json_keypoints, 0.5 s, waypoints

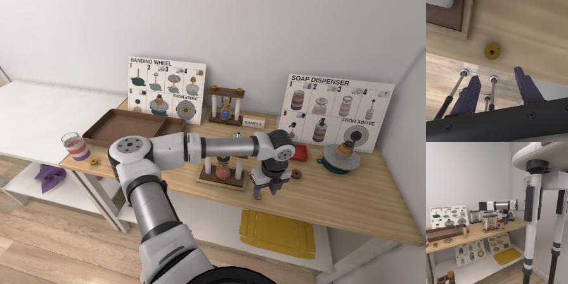R 643 -68 72, -2 0 -100, 47 -88 -1, 54. Base. Head 13 44. Camera 250 19 661, 70 17 -69, 23 -97 0
{"arm": {"points": [645.5, -67.4, 191.6, 626.0, -35.1, 71.8, 660.9, -100.4, 71.4]}, "base": [0.0, 0.0, 0.000], "head": [0.233, 0.768]}

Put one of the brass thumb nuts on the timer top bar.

{"arm": {"points": [665.9, -53.3, 140.1, 647.6, -20.6, 20.3, 682.1, -86.0, 19.9]}, "base": [0.0, -0.1, 0.000], "head": [0.231, 0.768]}
